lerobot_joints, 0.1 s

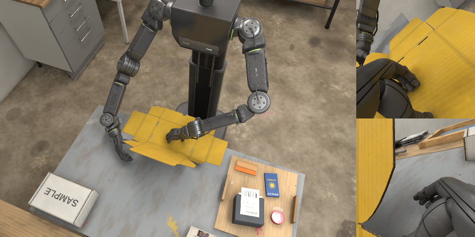R joints 38 23 -39 38 122 -48 -30, 606 -152 890, -9 86 -51, 99 11 1, 66, tips 13 0 105, 17 79 107, 4 79 105, -10 79 102, -23 81 89. L joints 58 30 -94 85 86 -37 -38, 454 17 875, 0 0 -100, -9 100 0, 43, tips 13 -10 104, 18 -66 105, 4 -66 105, -11 -68 102, -23 -69 92. Torso joints 855. Base. Camera 1042 275 2109, -49 -20 -85, -37 93 -1
{"right_j1.pos": 38.2, "right_j2.pos": 23.1, "right_j3.pos": -38.9, "right_j4.pos": 37.8, "right_j5.pos": 121.8, "right_j6.pos": -47.8, "right_j7.pos": -30.5, "right_grip.pos": 82, "right_thumb_x.pos": 13.0, "right_thumb_y.pos": 0.2, "right_thumb_z.pos": 104.7, "right_index_x.pos": 17.2, "right_index_y.pos": 79.5, "right_index_z.pos": 107.0, "right_middle_x.pos": 3.5, "right_middle_y.pos": 78.5, "right_middle_z.pos": 105.3, "right_ring_x.pos": -10.4, "right_ring_y.pos": 78.6, "right_ring_z.pos": 102.2, "right_little_x.pos": -23.0, "right_little_y.pos": 81.2, "right_little_z.pos": 89.2, "left_j1.pos": 58.3, "left_j2.pos": 29.9, "left_j3.pos": -93.8, "left_j4.pos": 85.4, "left_j5.pos": 86.3, "left_j6.pos": -36.8, "left_j7.pos": -38.3, "left_grip.pos": 54, "left_thumb_x.pos": 13.2, "left_thumb_y.pos": -10.3, "left_thumb_z.pos": 104.3, "left_index_x.pos": 18.0, "left_index_y.pos": -66.3, "left_index_z.pos": 105.1, "left_middle_x.pos": 3.6, "left_middle_y.pos": -66.4, "left_middle_z.pos": 104.9, "left_ring_x.pos": -10.7, "left_ring_y.pos": -68.0, "left_ring_z.pos": 101.9, "left_little_x.pos": -23.2, "left_little_y.pos": -69.4, "left_little_z.pos": 91.8, "t1.pos": 855.5, "forward.pos": 0.0, "left.pos": 0.0, "turn_left.pos": 0.0}

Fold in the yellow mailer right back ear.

{"right_j1.pos": 32.3, "right_j2.pos": 31.6, "right_j3.pos": -42.3, "right_j4.pos": 55.1, "right_j5.pos": 122.7, "right_j6.pos": -41.9, "right_j7.pos": -22.4, "right_grip.pos": 75, "right_thumb_x.pos": 13.0, "right_thumb_y.pos": 4.2, "right_thumb_z.pos": 104.7, "right_index_x.pos": 17.3, "right_index_y.pos": 82.7, "right_index_z.pos": 105.3, "right_middle_x.pos": 3.6, "right_middle_y.pos": 73.5, "right_middle_z.pos": 105.3, "right_ring_x.pos": -10.4, "right_ring_y.pos": 73.6, "right_ring_z.pos": 102.2, "right_little_x.pos": -23.9, "right_little_y.pos": 78.8, "right_little_z.pos": 90.6, "left_j1.pos": 57.5, "left_j2.pos": 29.3, "left_j3.pos": -94.2, "left_j4.pos": 83.9, "left_j5.pos": 86.3, "left_j6.pos": -36.5, "left_j7.pos": -39.1, "left_grip.pos": 56, "left_thumb_x.pos": 12.2, "left_thumb_y.pos": -11.3, "left_thumb_z.pos": 105.3, "left_index_x.pos": 17.0, "left_index_y.pos": -69.3, "left_index_z.pos": 106.1, "left_middle_x.pos": 3.9, "left_middle_y.pos": -68.0, "left_middle_z.pos": 105.5, "left_ring_x.pos": -10.6, "left_ring_y.pos": -67.9, "left_ring_z.pos": 101.8, "left_little_x.pos": -23.5, "left_little_y.pos": -69.2, "left_little_z.pos": 92.0, "t1.pos": 855.2, "forward.pos": 0.1, "left.pos": 0.2, "turn_left.pos": 0.0}
